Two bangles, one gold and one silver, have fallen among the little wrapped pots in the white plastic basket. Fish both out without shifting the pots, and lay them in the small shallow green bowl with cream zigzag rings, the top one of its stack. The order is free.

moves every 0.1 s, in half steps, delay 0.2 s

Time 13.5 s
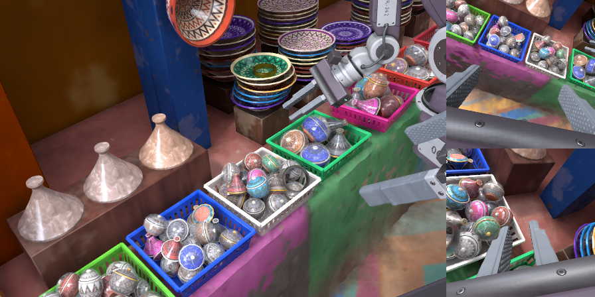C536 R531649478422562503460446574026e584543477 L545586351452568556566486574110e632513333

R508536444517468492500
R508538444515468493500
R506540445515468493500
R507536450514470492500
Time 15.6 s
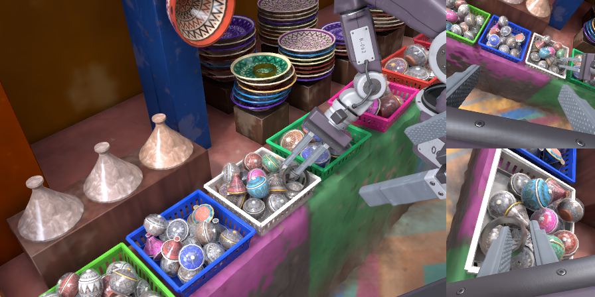C536 R528672454433573485427440532026e563562477 L545586351452568556566486574110e632513333

R490508497
hold
hold
hold
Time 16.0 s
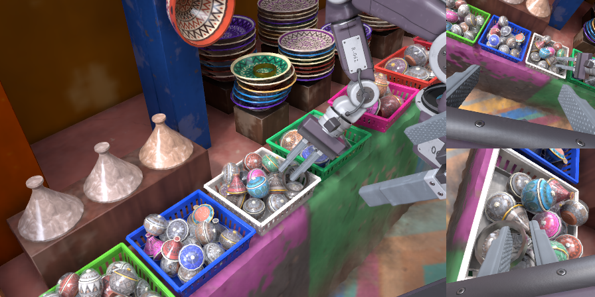C536 R525675454433573486427439532026e560564476 L545586351452568556566486574110e632513333

R502498499502502499474
hold
hold
hold
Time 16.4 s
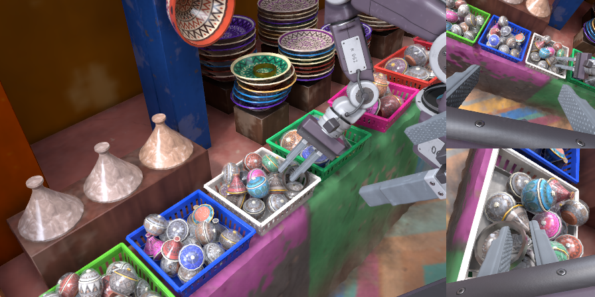C536 R525675454433573487427440532009e560564476 L545586351452568556566486574110e632513333

hold
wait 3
R500496500
R498488501
R498476501
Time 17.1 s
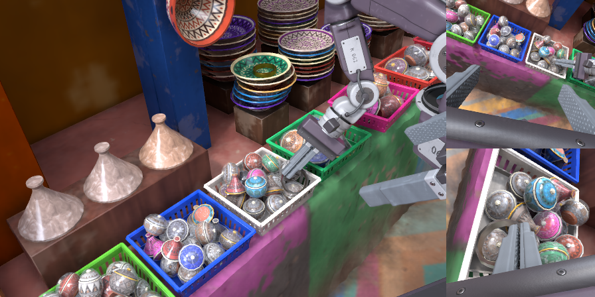C536 R525675454433573487427440532003e560564476 L545586351452568556566486574110e632513333

R497464500
R496456501
R496456501
R497464502
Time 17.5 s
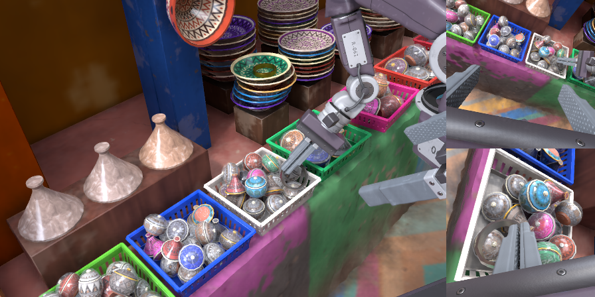C536 R525669454434574487427440532003e561556473 L545586351452568556566486574110e632513333

R498474501
R498484501
hold
hold
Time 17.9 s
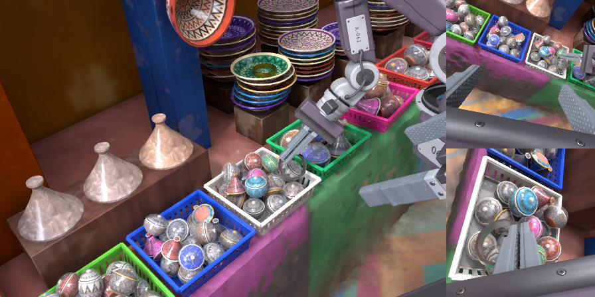C536 R524663455434574487427440532003e563549471 L545586351452568556566486574110e632513333

hold
R499492506498502501500
R497484515496508501500
R496472531491514502500
R493462543490520503500
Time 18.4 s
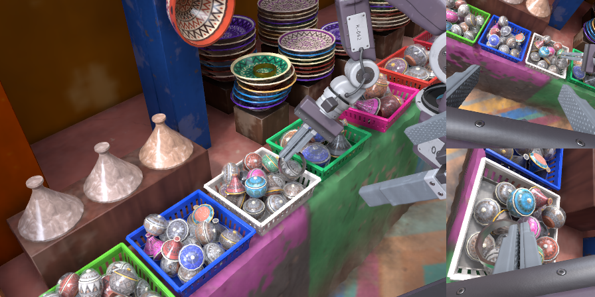C536 R524661456433573487428440534003e565548471 L545586351452568556566486574110e632513333

R491454557487526502500
R488448564484532502500
R488448570484532502500
R489450571482532503500
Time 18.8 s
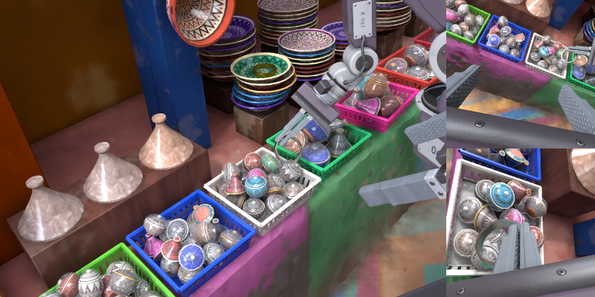C536 R522653466430571492436443551003e572540469 L545586351452568556566486574110e632513333

R489452574482532503500
R489456574484532502500
R489458574484534502500
R489460574482534503500
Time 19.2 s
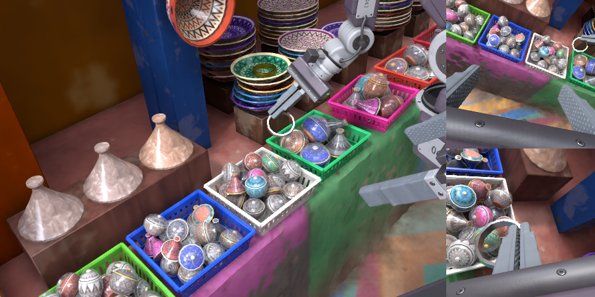C536 R519643482428569499451450571003e578534467 L545586351452568556566486574110e632513333

R490462576482532503500
R490464576484532502500
R491466577484534502500
R489470578484534502500
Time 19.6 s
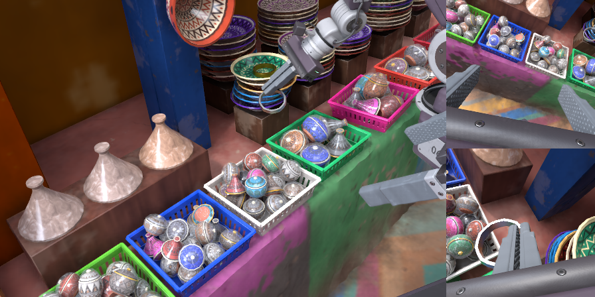C536 R517635499428569507471460587003e581532466 L545586351452568556566486574110e632513333

R489474578482532503500
R489478578482532503500
R491482580484534502500
R489484578484534502500
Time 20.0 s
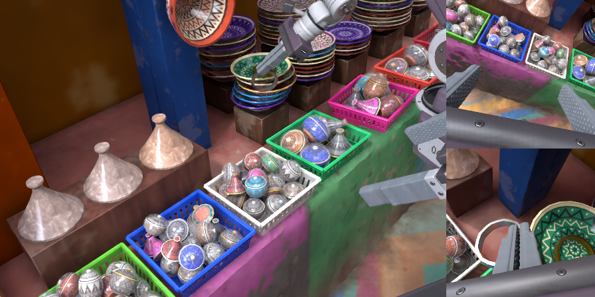C536 R515630516430569515493472596003e581534468 L545586351452568556566486574110e632513333

R489490578484534502500
R489498578484532502500
R491508570484530502500
R491520557487524502500
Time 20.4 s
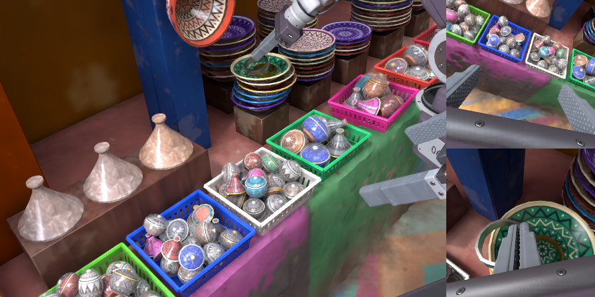C536 R512628533434571523517484597003e579540473 L545586351452568556566486574110e632513333

R493532538492518503500
R497538522497512502500
R499536508
R500530500
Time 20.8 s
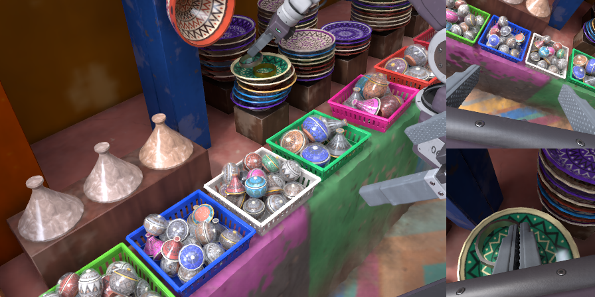C536 R511633545436572527532493594003e577549478 L545586351452568556566486574110e632513333

R500518497500500500500
R500508497
R500506497
hold
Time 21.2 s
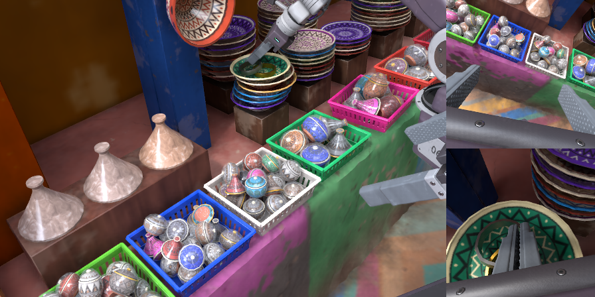C536 R511638545436572528534493594003e576551480 L545586351452568556566486574110e632513333

hold
R499506496500498497519
hold
hold
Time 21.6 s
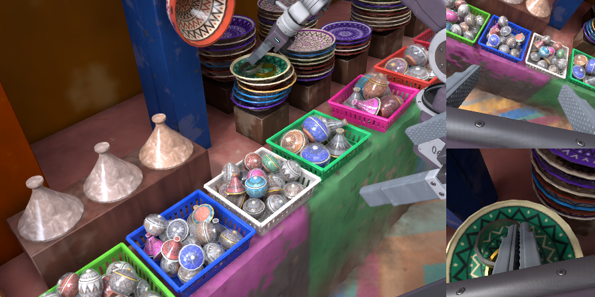C536 R511638545436572528534493594003e576551480 L545586351452568556566486574110e632513333

R499498498
hold
R500498497
R502498499
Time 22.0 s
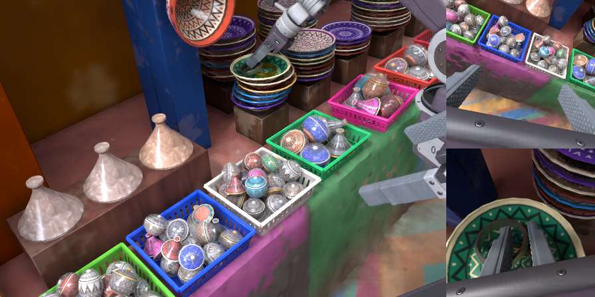C536 R510639545437573527533493594022e576552480 L545586351452568556566486574110e632513333

R502494499
R502484499
R504470495
R512458489
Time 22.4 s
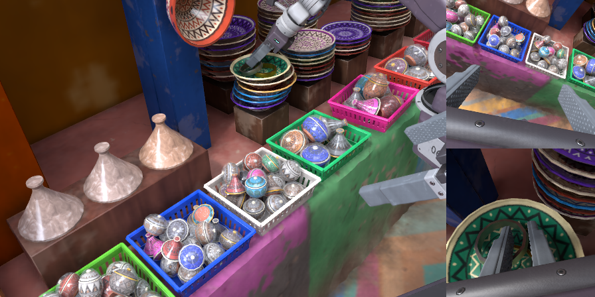C536 R511638545437573527533493594022e576551480 L545586351452568556566486574110e632513333

R523450480
R539448468500500500540
R556446458500500500540
R562450453500500500540
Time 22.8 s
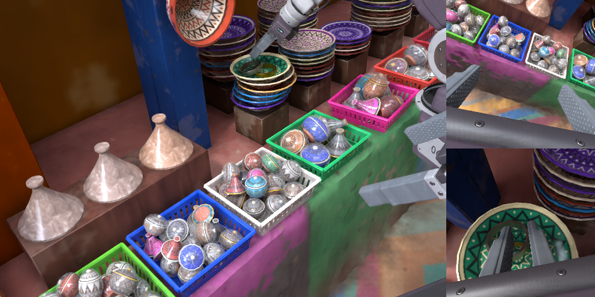C536 R515628541437572528533493594034e580542475 L545586351452568556566486574110e632513333

R558458454500500500540
R545468460497500500539
R531480474
R516488485
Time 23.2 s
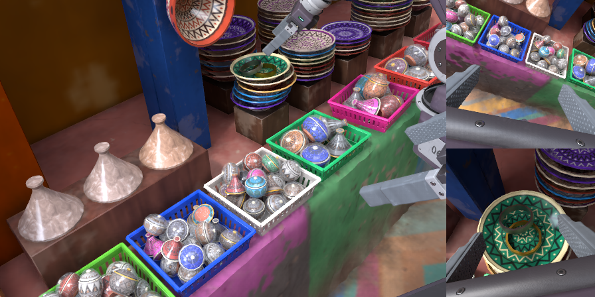C536 R527619532437572528534493594109e587530466 L545586351452568556566486574110e632513333

hold
R502498496
hold
hold
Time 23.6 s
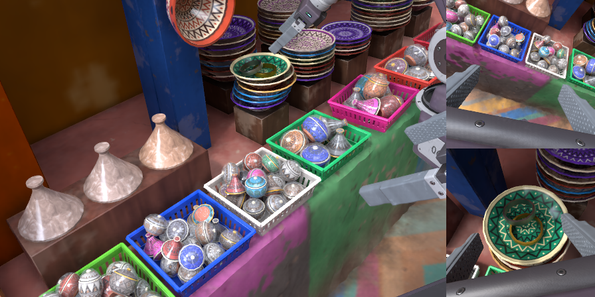C536 R529618531437573528533493594109e589529465 L545586351452568556566486574110e632513333

hold
hold
hold
hold
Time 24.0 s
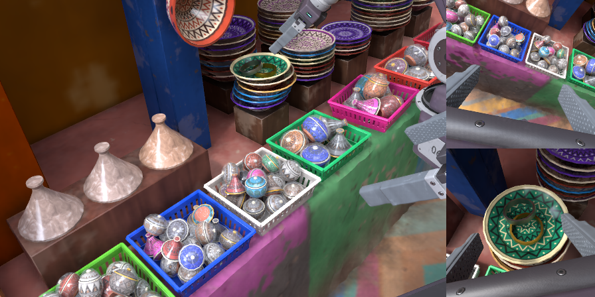C536 R529618531437573527533494594109e589529465 L545586351452568556566486574110e632513333

hold
hold
hold
hold
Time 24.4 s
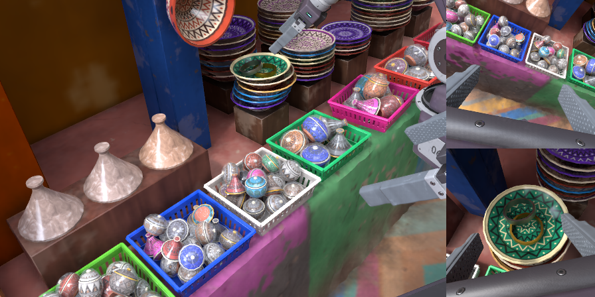C536 R529618531437573527533494594109e589529465 L545586351452568556566486574110e632513333

done
